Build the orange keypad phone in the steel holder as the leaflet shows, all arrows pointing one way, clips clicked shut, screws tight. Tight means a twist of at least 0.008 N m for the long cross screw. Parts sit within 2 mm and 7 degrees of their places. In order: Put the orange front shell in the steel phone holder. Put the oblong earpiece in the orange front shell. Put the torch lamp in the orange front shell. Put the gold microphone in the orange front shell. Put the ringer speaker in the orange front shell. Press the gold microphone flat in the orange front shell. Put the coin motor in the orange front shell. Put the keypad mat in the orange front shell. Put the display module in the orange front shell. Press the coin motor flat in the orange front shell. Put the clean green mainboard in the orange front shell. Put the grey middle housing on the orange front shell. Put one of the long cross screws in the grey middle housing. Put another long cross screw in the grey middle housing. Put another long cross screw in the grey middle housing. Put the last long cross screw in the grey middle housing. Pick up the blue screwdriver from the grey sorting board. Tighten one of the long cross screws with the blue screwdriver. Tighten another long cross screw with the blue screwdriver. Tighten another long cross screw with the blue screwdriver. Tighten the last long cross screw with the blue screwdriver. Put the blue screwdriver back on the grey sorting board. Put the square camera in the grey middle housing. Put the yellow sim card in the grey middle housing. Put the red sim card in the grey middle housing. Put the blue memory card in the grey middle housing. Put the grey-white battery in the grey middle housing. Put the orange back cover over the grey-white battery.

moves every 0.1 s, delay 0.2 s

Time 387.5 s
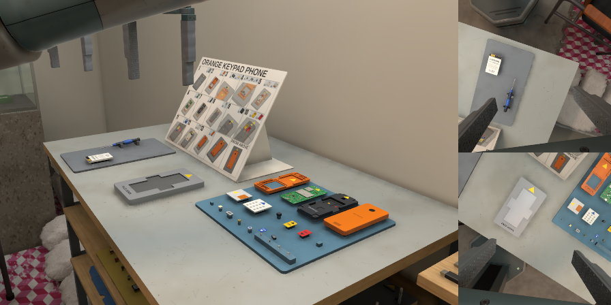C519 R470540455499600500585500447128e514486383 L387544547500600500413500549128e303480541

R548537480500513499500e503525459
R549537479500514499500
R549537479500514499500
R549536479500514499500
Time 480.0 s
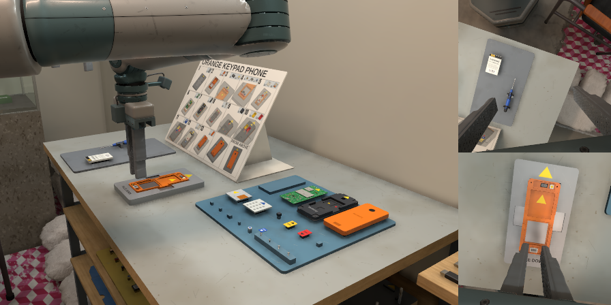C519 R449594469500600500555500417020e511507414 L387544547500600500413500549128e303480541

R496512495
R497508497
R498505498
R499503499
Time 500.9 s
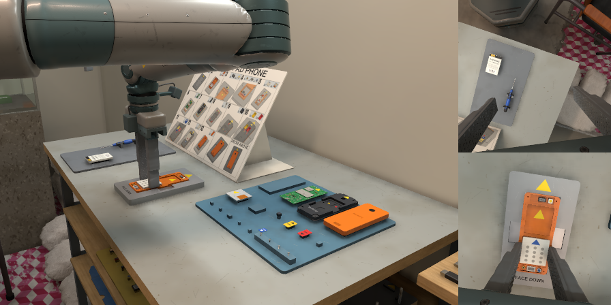C519 R455600472500600500555500417043e511511413 L387544547500600500413500549128e303480541

hold
hold
R498499500500501500506
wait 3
R500496499
R500490499
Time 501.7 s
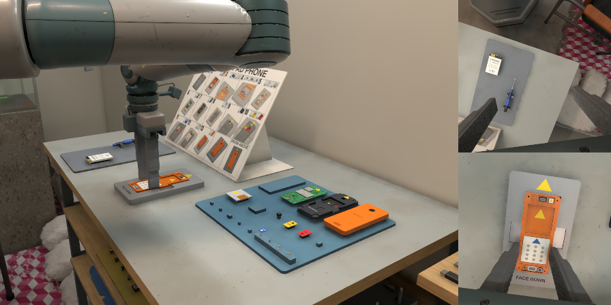C519 R454600473500600500555500416049e511511413 L387544547500600500413500549128e303480541

R502484500
R505482502
R506485503
hold
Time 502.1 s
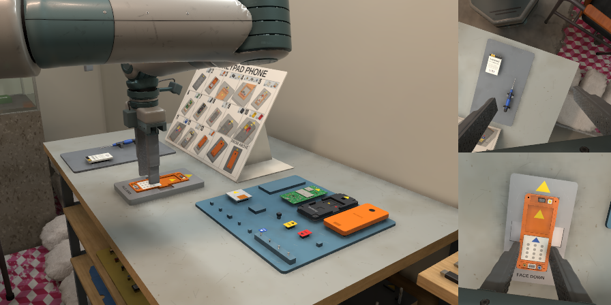C519 R455597473500600500555500416049e511510413 L387544547500600500413500549128e303480541

hold
R499498500
hold
hold
hold
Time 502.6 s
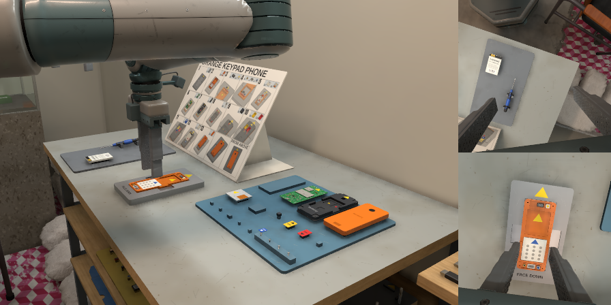C519 R456594474500600500555500416049e512508412 L387544547500600500413500549128e303480541

R505491498
R513484495
R526481491
R538485487500499500503e509491464
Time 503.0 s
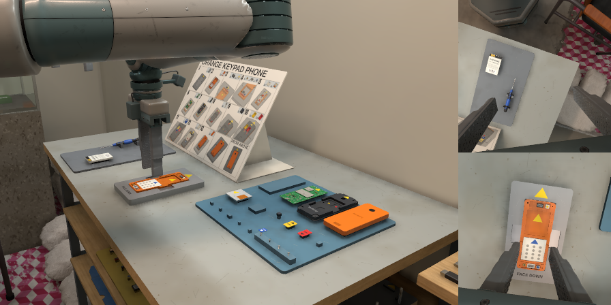C519 R458591473500600500555500416049e512507410 L387544548500600500413500549128e303480541

R549490485e509494458
R556495484e508498456
R559497483e506503458
R560499482e505503458
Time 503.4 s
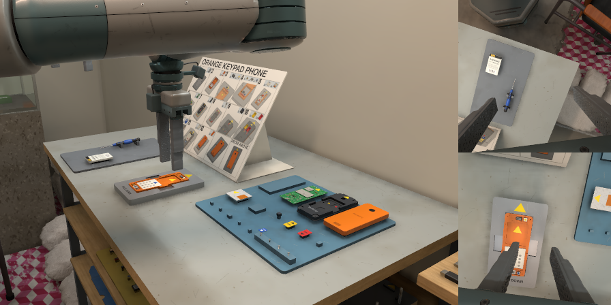C519 R473588469500600500555500417052e515504396 L387543547500600500413500549128e303480541

R559500482e503502462
R558502482500500499503
R553506484
R545511486
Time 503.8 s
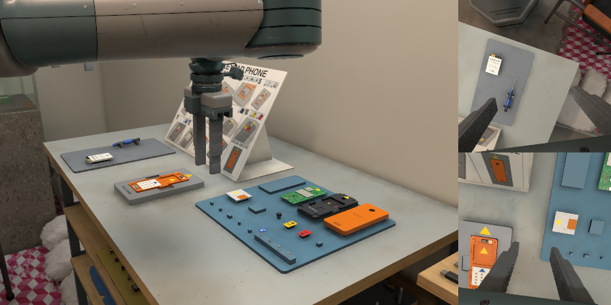C519 R495588463499600500555501417055e517505382 L388544547500600500413500549128e303480541

R529517491
R515520495
R505514498
R500507499
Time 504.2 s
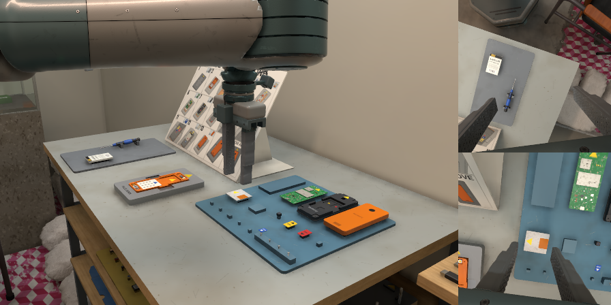C519 R507593459499600500555500417055e517508376 L388543547500600500413500549128e303480541

hold
hold
hold
hold
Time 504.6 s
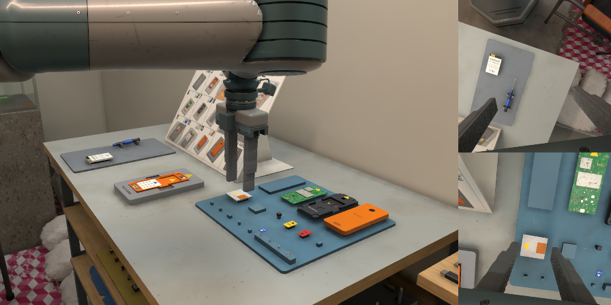C519 R508595459500600500555500417055e517509376 L388543547500600500413500549128e303480541

hold
R498498500
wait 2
R498506500500501500500
R498512500500502500500
R498516500500502500500
R498515500
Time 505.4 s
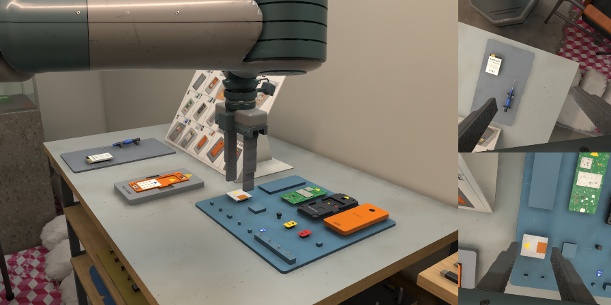C519 R507596459500600500555500416055e517510377 L388543547500600500413500549128e303480541

hold
R499504499
R499500499
hold
